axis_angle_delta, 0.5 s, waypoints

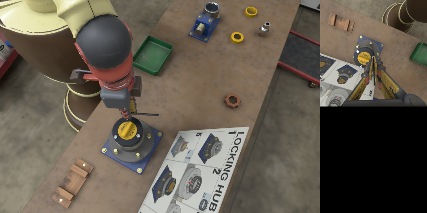R 475 -309 190, 0 -1 -100, -28 96 -1, 4. Camera 629 -487 726, -13 38 -91, 94 35 1

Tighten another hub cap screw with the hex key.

position: -0.5 0.5 0.1; rotation: 0.00 0.01 1.00 62.3; gripper: 0.0
